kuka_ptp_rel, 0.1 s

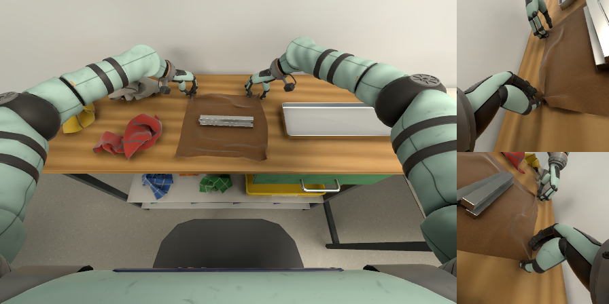R joints 79 37 -78 53 135 -56 -41, 627 -105 864, 1 2 -100, 33 95 3, 32, tips 13 17 104, 18 62 105, 3 61 105. L joints 71 44 -67 66 106 -51 -9, 631 141 868, 2 -2 -100, -63 78 -3, 0, tips 13 -37 102, 19 -47 105, 4 -45 103. Torso joints 248. Base. Head 0 55. Camera 127 0 1354, 47 0 -88, 0 -100 0

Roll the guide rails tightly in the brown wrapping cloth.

R: PTP_REL {A1 -0.07, A2 -0.54, A3 0.30, A4 -1.14, A5 0.46, A6 -0.67, A7 -0.48}
R: GRIP(31.7)
L: PTP_REL {A1 0.01, A2 -0.12, A3 0.03, A4 -0.23, A5 0.09, A6 -0.06, A7 -0.14}
